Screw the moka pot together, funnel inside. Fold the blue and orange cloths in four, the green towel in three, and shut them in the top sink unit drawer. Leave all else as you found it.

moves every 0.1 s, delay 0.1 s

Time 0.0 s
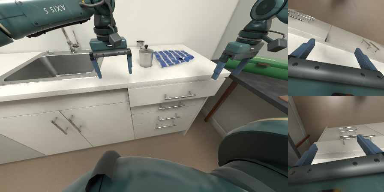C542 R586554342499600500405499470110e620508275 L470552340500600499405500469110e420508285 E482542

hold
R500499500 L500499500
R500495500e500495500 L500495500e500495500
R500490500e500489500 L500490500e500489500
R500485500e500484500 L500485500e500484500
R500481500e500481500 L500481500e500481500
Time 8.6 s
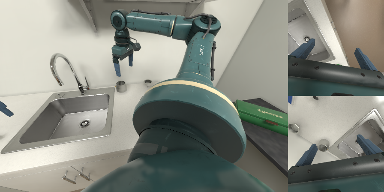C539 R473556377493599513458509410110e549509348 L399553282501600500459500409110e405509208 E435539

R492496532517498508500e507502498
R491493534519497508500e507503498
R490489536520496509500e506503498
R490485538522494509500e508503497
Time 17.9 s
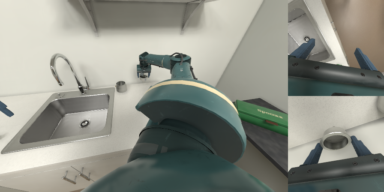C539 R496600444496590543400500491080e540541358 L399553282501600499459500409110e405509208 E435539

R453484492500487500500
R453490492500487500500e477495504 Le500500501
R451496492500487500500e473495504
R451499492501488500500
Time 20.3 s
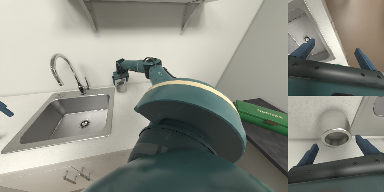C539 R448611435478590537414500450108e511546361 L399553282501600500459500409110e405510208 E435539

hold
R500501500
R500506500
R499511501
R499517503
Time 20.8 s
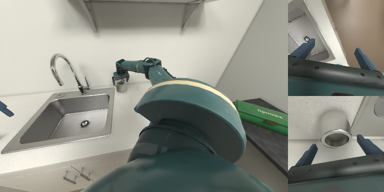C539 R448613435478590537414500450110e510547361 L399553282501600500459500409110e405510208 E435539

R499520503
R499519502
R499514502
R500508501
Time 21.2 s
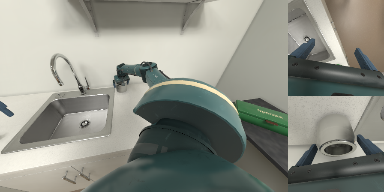C539 R448620436478590537414500450110e506551360 L399553282501600499459500409110e405509208 E435539

hold
hold
hold
R499499500501500499460
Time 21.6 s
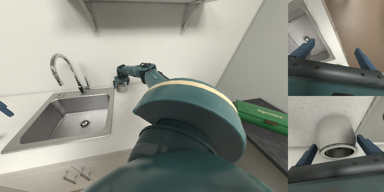C539 R448622436478590537414500450110e505552359 L399553282501600500459500409110e405510208 E435539

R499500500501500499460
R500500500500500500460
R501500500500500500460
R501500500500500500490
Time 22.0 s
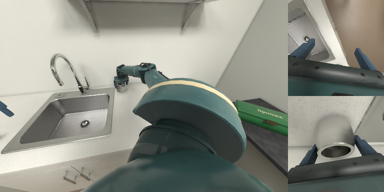C539 R447621436478590538414500450094e505552359 L399553282501600500459500409110e405510208 E435539

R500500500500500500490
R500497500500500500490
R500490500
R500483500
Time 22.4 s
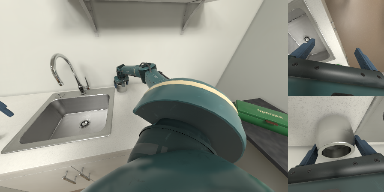C539 R448621436479590538414501450094e506552359 L399553282501600499459500409110e405509208 E435539

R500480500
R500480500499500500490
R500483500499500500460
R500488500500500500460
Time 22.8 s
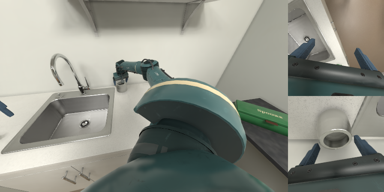C539 R447612437478590537414500450093e508548360 L399553282501600500459500409110e405510208 E435539

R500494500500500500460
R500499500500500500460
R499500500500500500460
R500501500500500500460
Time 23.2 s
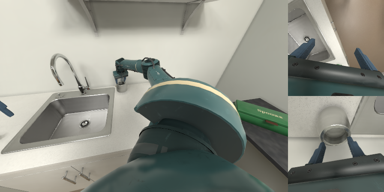C539 R447610436478590538414500450057e508547360 L399553282501600499459500409110e405510208 E435539

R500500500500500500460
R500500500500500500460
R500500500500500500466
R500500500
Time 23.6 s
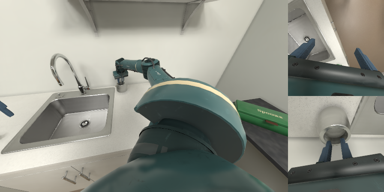C539 R447610437478590538414500450021e508547360 L399553282501600499459500409110e405510208 E435539

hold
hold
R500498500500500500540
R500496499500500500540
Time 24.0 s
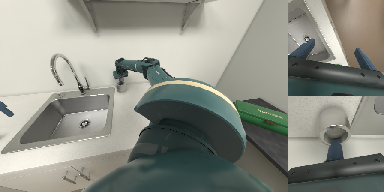C539 R447610437478590538414500450000e508547360 L399553282501600499459500409110e405510208 E435539

R500496499500499500540
R500496499500499500540
R500497500500500501540
R500499500500500501540
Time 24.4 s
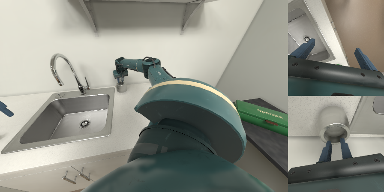C539 R447609436478590537414500449025e509546361 L399553282501600499459500409110e405510208 E435539

R500500500500500500540
R500500500500500500540
R500500500500500500540
R500500500500500500540
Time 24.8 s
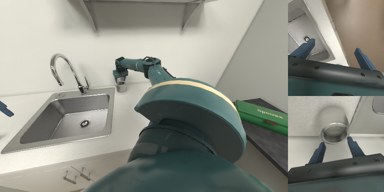C539 R447608436478590537414500449065e510546361 L399553282501600499459500409110e405510208 E435539

R500500500500500500540
hold
hold
hold
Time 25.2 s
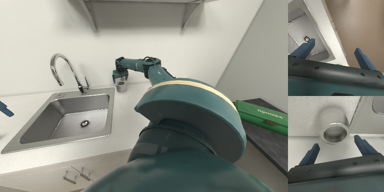C539 R447608436478590537414500449097e510546361 L399553282501600499459500409110e405510208 E435539

R501507501
R501514501
R500519501
R500521500
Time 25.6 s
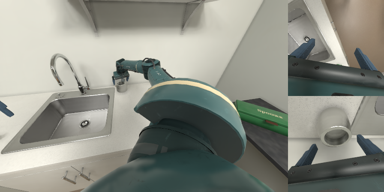C539 R448611436478590537414500449110e509547360 L399553282501600500459500409110e405510208 E435539

R500522500
R500520501
R500516500
R500512500
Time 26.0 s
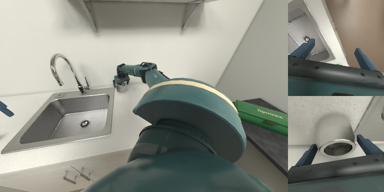C539 R448621437477590537414500449110e506551359 L399553282501600500459500409110e405510208 E435539

R500506500
hold
hold
R500500500500500500460
R500500500500500500460
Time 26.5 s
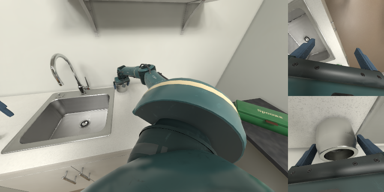C539 R448623437477590537414500449110e505553359 L399553282501600500459500409110e405510208 E435539

R500500500500500500460
R500500500500500500460
R500500500500500500490
R500500500500500499490
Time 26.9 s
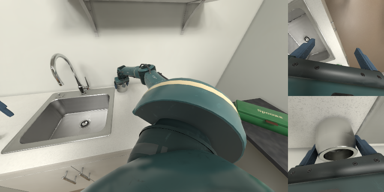C539 R448623437477590537414499449095e505553359 L399553282501600499459500409110e405510208 E435539

R500497500500500499490
R500491500500500500500
R500484500
R500478500
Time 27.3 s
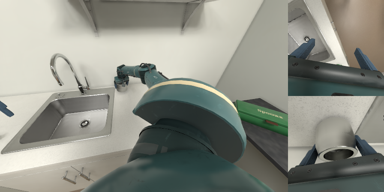C539 R448621436478590537414500449095e505552359 L399553282501600499459500409110e405509208 E435539

R500477500
R501480500
R500487499
hold
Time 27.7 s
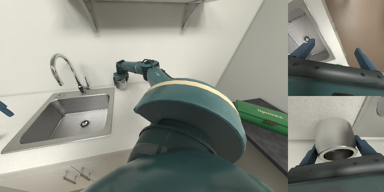C539 R448613437478590537414500449095e508548360 L399553282501600499459500409110e405509208 E435539

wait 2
R500499500
hold
B499500499
B499499497
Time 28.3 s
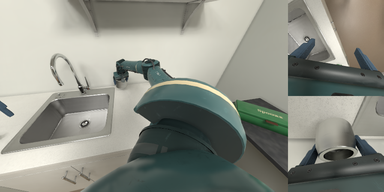C539 R448612436478590537414500449095e509548360 L399553282501600499459500409110e405509208 E435539

B498499496
B498498496
B497498496
B497498495
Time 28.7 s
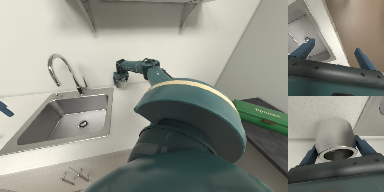C539 R448612436478590537414500449095e508548360 L399553282501600499459500409110e405510207 E435539

B497499495
B497498494
B497498493
B496498492
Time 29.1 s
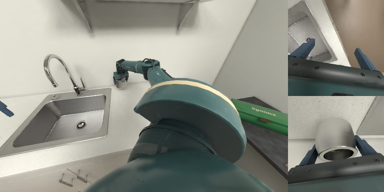C539 R448612436478590537414500449095e509548360 L399553282501600499459500409110e405509208 E435539

B496498492
B495497492
B495497492
B495497492
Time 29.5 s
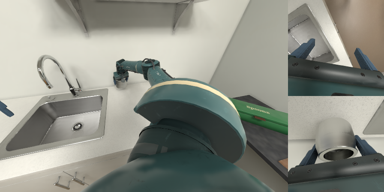C539 R448612436478590537414500449095e508548360 L399553282501600499459500409110e405510207 E435539

B496497492
B496497492
B495497492
B495497491
